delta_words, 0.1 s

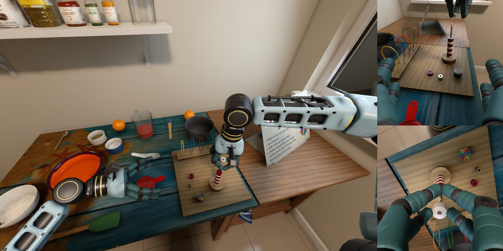R 123 418 293, 0 100 0, -99 0 12, 0, tips 19 -4 131, 19 9 131, -19 16 131, -19 -18 131. L -128 451 258, 90 26 35, 36 0 -93, 112, tips 19 66 131, 19 -66 131, -19 -66 131, -19 66 131. Base. Camera 1388, 0 65 76, 100 0 0

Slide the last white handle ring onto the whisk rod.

R down 7 away 1t500502499i500495498m500495499r500506499 L right 0m500500500r500500500 B500500500
